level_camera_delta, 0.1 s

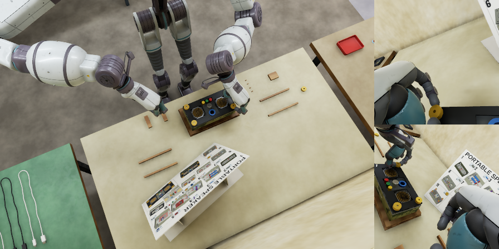R -153 992 395, 0 100 1, 85 0 -53, 15, tips 24 34 133, 26 83 135, 9 55 92. L 197 1109 449, 2 100 -2, -81 3 59, 7, tips 20 -39 133, 31 -77 136, 8 -55 90. Base. Camera 1185, -1 95 31, 100 1 0

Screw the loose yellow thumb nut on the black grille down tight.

R500500500500500500499t500500500i501500500m500500500 L500500500500500500493t495493498i503508498m500500499 B500500500
